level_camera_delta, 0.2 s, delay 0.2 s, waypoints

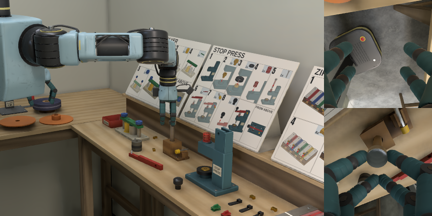R 23 508 1642, 0 100 0, 4 0 -100, 20, tips 18 -19 131, 19 17 131, -19 6 130, -19 -5 130. L -480 493 1859, 0 100 0, 92 0 39, 62, tips 19 39 131, 19 -39 131, -19 -39 131, -19 40 131. Base. Camera 1432, 0 27 96, 100 -1 0

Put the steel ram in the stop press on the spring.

R501471500500501500485t500509497i500486494m500487493r500514493 L500500500500500500501t500500500i500500500m500500500r500500500 B500501500
